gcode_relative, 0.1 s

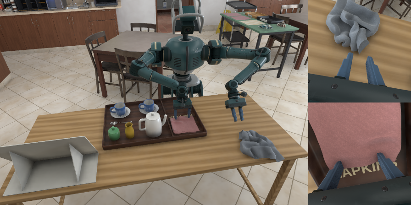R 432 -58 24, 7 3 -100, 12 -99 -2, 76. L 546 261 79, 69 10 -71, 15 -99 0, 30. Base. Camera 1503 -220 863, -83 -1 -56, 1 100 -4

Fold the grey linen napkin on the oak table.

T1 G91 G1 X-0.3 Y0.2 Z5.0
T2 G91 G1 X1.3 Y-0.6 Z-1.5 A0.0 B-0.6 C0.2 S29.7
